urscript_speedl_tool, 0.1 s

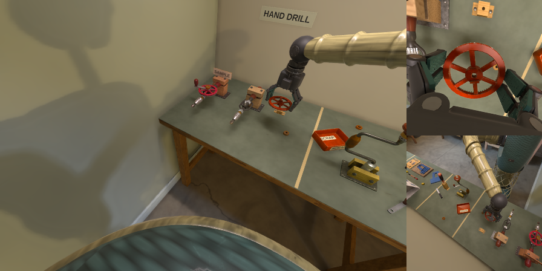R 350 469 640, -2 100 1, 74 2 -67, 101. Base. Camera 1388, 0 73 68, 100 0 0

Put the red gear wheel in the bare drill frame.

speedl(in_tool([-0.096, -0.217, -0.023, -0.09, 0.04, 0.09]), a=5)
rq_move(46)
set_base([0.000, 0.000, 0.00])
